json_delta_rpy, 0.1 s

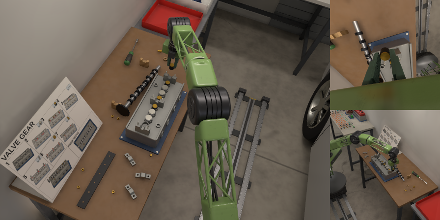R 1077 -251 156, 0 0 -100, -74 -67 0, 24. Base. Camera 194 300 1205, 50 -31 -81, -40 -91 11

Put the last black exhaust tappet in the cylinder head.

{"arm": {"position": {"x": -15.7, "y": 14.8, "z": 5.5}, "rotation": {"roll": 0.0, "pitch": -0.1, "yaw": 0.3}, "grip": 0.13}}
